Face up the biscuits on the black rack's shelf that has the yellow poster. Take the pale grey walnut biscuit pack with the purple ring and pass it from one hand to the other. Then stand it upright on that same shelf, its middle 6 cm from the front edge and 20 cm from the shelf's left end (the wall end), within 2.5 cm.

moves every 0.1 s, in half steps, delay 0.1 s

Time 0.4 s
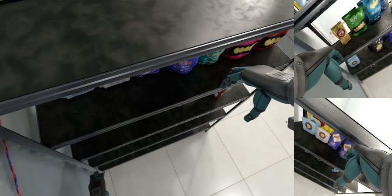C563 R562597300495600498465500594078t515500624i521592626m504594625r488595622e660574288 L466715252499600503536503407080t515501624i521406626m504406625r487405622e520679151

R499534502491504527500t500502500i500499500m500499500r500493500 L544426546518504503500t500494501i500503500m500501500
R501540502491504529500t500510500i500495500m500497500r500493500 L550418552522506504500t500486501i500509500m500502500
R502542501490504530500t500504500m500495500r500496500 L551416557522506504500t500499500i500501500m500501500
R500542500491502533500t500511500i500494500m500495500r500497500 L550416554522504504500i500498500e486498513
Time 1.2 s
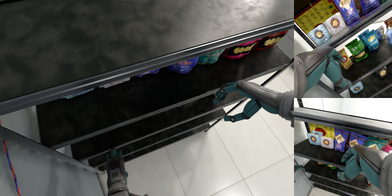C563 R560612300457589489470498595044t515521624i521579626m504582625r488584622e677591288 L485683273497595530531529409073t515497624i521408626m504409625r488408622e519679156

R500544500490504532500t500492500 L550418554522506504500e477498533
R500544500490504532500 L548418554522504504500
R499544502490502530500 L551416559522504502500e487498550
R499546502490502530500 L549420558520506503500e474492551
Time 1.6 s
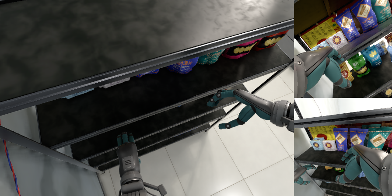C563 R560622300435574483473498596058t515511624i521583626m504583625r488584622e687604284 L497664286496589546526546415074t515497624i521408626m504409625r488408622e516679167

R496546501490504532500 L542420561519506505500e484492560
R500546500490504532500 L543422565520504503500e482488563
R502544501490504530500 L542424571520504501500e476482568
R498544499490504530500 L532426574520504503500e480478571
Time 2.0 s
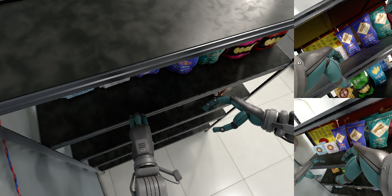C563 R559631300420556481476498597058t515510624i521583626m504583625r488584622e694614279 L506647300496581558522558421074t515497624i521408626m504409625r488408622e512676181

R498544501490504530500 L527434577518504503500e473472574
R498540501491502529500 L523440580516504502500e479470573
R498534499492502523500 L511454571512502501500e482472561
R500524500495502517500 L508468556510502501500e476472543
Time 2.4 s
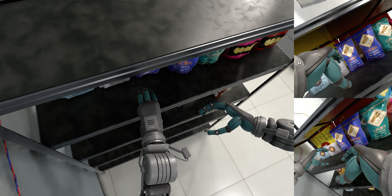C563 R558638300411540479477500597058t515510624i521583626m504583625r488584622e696622276 L510635315496575566520566427074t515497624i521408626m504409625r488408622e508672192

R500514500497502510500 L502484533e476480523
hold
hold
hold
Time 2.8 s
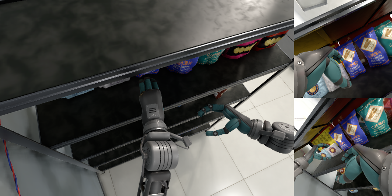C563 R558640300408534480478500598058t515510624i521583626m504583625r488584622e696627273 L511632321496573569519568429074t515497624i521408626m504409625r488408622e505668199

hold
B504500506
B513500521
B523500538
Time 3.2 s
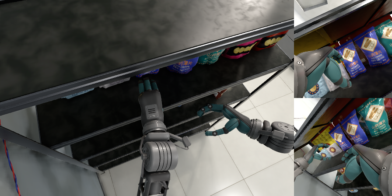C563 R556640300409534479477500597058t515510624i521583626m504583625r488584622e696627274 L509632320495573569520568429074t515497624i521408626m504409625r488408622e504668198

B528499547
B525499543
B516499527
hold
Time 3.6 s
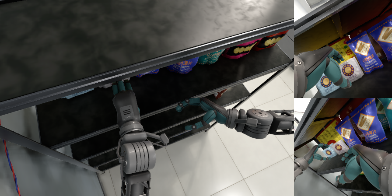C563 R537640304412534467465500594058t515510624i521583626m504583625r488584622e678627297 L487632319486572568529568433074t515497624i521408626m504409625r488408622e498668197

hold
R502502499
hold
hold
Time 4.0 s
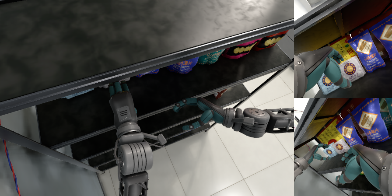C563 R537640304412534467465500594058t515510624i521583626m504583625r488584622e678627297 L488632319487573567529568433074t515497624i521408626m504409625r488408622e499668197

hold
L492500514
L483500533498500499500
L471500557
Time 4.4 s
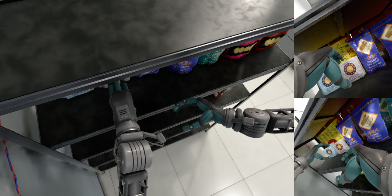C563 R537640304412534467465500594058t515510624i521583626m504583625r488584622e678628297 L486632322487573567529568432074t515497624i521408626m504409625r488408622e498667199

L463500571498500499500
L459500578496500499500e472452553
L457498580496498499500e466442553
L454498581e472440553
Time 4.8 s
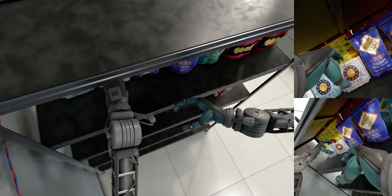C563 R537640304412534468465500594058t515510624i521583626m504583625r488584622e678628297 L480632335487574565529566431074t515497624i521408626m504409625r488408622e495661207

L459502580497500497500e472434553
L464514569491500496500e479438548
L467522556485498494500t500493500i500505500m500506500r500506500e483440541
L483528535486500492500t500487500i500511500m500512500r500512500e491458529
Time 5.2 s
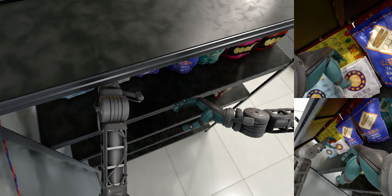C563 R537640304412534468465500594058t515510624i521583626m504583625r488584622e678628297 L471635352489579560532560427071t515496624i521409626m504410625r488409622e489644220

L492526516487500493500t500487500i500511500m500512500r500512500
L497524505489500495500t500488500i500511500m500512500r500512500
L499518504491500496500t500490500i500511500m500512500r500512500
L499512502492500498500t500491500i500512500m500512500r500512500
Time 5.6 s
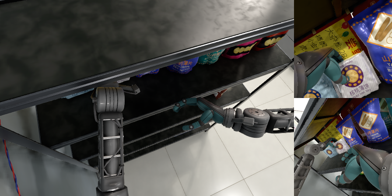C563 R537640304412534467465500594058t515510624i521583626m504583625r488584622e678628297 L470640354492584554534553422041t515481624i521424626m504426626r488425622e489641223

Lt500491500i500512500m500505500r500507500
Lt500491500i500507500m500506500r500505500
Lt500496500i500506500r500504500
Li500505499m500501500r500507500
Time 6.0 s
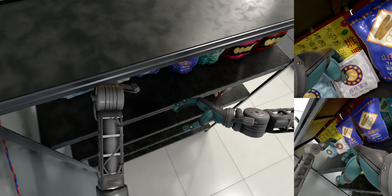C563 R537640304412534467465500594058t515510624i521583626m504583625r488584622e678628297 L470640354493585552534551421029t515477625i521431626m504433626r487433622e489640224

Lt501492498i500509498m500503499r500508500
Lt501486497i500511497m500504498
hold
hold
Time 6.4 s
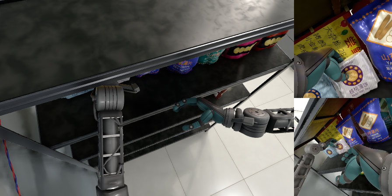C563 R537640304412534467465500594058t515510624i521583626m504583625r488584622e678628297 L470640354493585552534551421024t515475625i522436625m504437624r487439622e489640223

hold
Lm500501500
hold
hold
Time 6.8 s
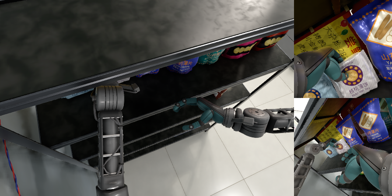C563 R537640304412534467465500594058t515510624i521583626m504583625r488584622e678628297 L470640354492585552534551421023t515475624i522436625m504437625r487439622e489640223

Lr500503499
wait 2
Lm500501500
hold
Lt501489498
hold
Li499507499m500502500
Lt501488497
R495496505 L501496496i499508498r500503499
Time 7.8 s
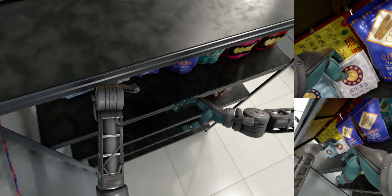C563 R537640304412534467465500594058t515510624i521583626m504583625r488584622e678628297 L470640354493585552534551421022t515474625i521437626m504438625r487440622e489640223

R486490513e487508503 L502486486m500502499
R475482526498500501500e475508508 L498480475t501488497
R462474542495500503500 L495478464r501503500
R449464553495500505500 L490482450501500498500
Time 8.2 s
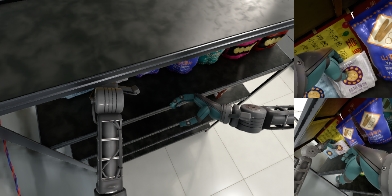C563 R534637308412533467465501594058t515510624i521583626m504583625r488584622e676628298 L470638350492585552534551421021t514474624i521438625m504439624r487441622e488641222

R439462559493498504500 L485482432499500498500
R432466557493498502500 L484484417495502495500
R424472555495500503500 L492482413492506490500
R421484543 L500480413489508487500
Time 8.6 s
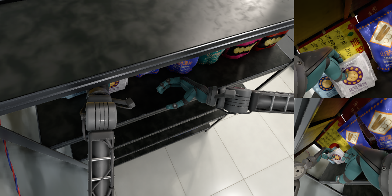C563 R519629321411529464464504593058t515510624i521583626m504583625r488584622e660624305 L467634333496587550535548419020t514474624i521438625m504439624r488442622e480646209

R421498533498500501500 L506478415488510484500
R432504522 L509480424488510484500
R449506512 L509486440489508487500
R470508505 L508490463494506490500
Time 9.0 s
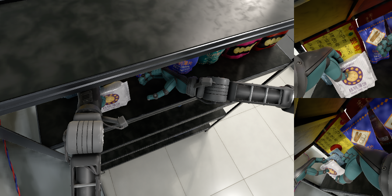C563 R505629326411528464463505593058t515510624i521583626m504583625r488584622e645623307 L469630317508590543534538414020t515473624i521438625m504439624r488442622e475646200

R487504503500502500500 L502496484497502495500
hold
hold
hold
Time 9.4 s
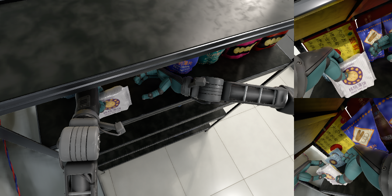C563 R503630327411528464464505593058t515510624i521583626m504583625r488584622e644624307 L469630315510590541534536413019t515473624i521438625m504439625r488442622e474646199

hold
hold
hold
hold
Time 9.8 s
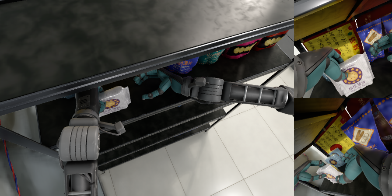C563 R503630327411528464464505593058t515510624i521583626m504583625r488584622e644624307 L469630315510590541534536413019t515473624i521439625m504439625r487442623e474646199

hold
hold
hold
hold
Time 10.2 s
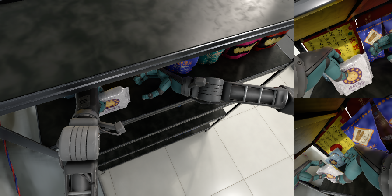C563 R503630327411528464464505593058t515510624i521583626m504583625r488584622e644624307 L469630315510590541534536413019t515472624i521439625m504439625r488442623e474646199

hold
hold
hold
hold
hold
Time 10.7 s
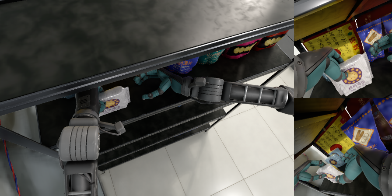C563 R503630327411528464464505593058t515510624i521583626m504583625r488584622e644624307 L469630315510590541534536413018t515472624i521439625m504438625r488442623e474646199

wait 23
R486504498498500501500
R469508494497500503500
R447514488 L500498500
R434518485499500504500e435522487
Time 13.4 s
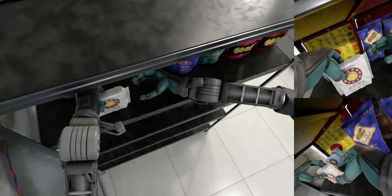C563 R500631326411527464464506593058t515510624i521583626m504583625r488584622e641625307 L469630315510590541534536413018t515472624i521439625m504438625r488442622e474646199

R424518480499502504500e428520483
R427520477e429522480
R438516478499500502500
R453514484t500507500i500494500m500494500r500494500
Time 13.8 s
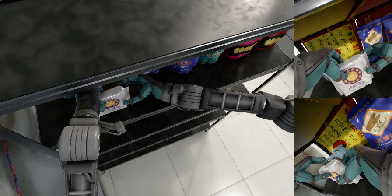C563 R484635322410524464464506593058t515510624i521583626m504583625r488584622e624630303 L469629315510591541534536413018t515472624i521439625m504438625r488442622e474646199

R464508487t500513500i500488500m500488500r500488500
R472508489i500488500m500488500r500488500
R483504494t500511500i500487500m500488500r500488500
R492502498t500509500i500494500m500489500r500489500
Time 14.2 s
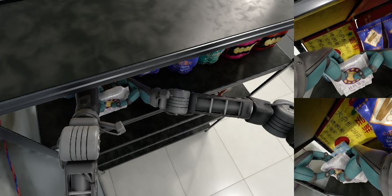C563 R477637319410524464464505593035t515522624i521572626m504572626r488572622e618631300 L469629315510590541534536413018t515472624i521439625m504438625r488442622e474646199

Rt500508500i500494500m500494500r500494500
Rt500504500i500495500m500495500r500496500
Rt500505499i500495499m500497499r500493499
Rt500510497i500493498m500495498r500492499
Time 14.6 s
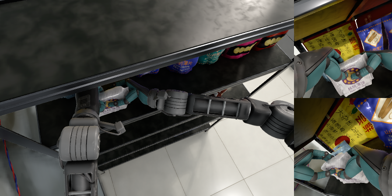C563 R476637319410524464464505593026t515524625i521565626m504565626r487565622e617631300 L469629315510590541534536413018t515472624i521439625m504438625r488442623e474646199

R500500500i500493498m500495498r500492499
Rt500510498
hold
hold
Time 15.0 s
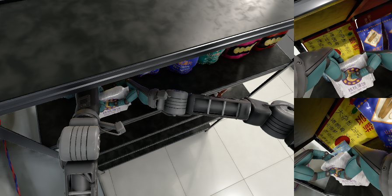C563 R476637319410524464464505593021t516526624i521562625m504563625r487560622e617631300 L469629315510590541534536413018t515471624i521439625m504438625r488442623e474646199

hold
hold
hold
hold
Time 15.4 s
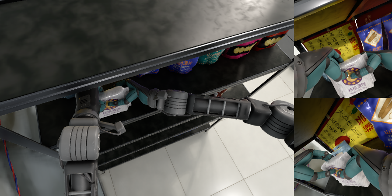C563 R476637319410524464464505593020t516527624i521561625m504562625r487559622e617631300 L469629315510590541534536413018t515471624i521439625m504438625r488442623e474646199

Rm500497499
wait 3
L500500500t500492498i500504499m500500499r500500499
Rt499508498 Lt500500499i500496500m500494501r500492500
Lt500509501i500487501m500487501r500488499
